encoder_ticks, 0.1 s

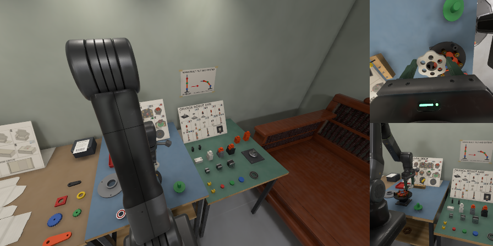R joints -5 28 112 0 39 -75, 416 -35 134, 1 0 -100, -99 17 -1, 75. Torso joints 482. Base. Camera -86 -29 740, 77 -27 -58, -33 -94 0
1993,2364,3326,2048,2497,1191,75,482,0,0,2048

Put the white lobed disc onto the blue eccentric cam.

1935,2335,3385,2049,2470,1161,65,482,0,0,2048
